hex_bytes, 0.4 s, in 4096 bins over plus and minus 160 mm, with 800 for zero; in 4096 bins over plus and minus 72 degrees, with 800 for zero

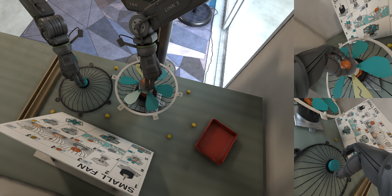R -250 631 387, 0 100 0, 37 0 -93, 55, tips 12 5 104, 20 73 106, 5 73 105, -8 34 56, -18 33 50. L 20 570 333, 0 100 0, -30 0 95, 28, tips 10 -19 104, 21 -59 105, 5 -59 105, -8 -34 48, -18 -34 44. Base. Camera 732, 3 90 42, 100 -4 0

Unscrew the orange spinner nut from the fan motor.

8088077FF8008008005068008008008008008008008008008008008008008008007F78038037FC7F8DB495380483C8027FD7ED8018007DE8018027FB80D7FC80080D800800800
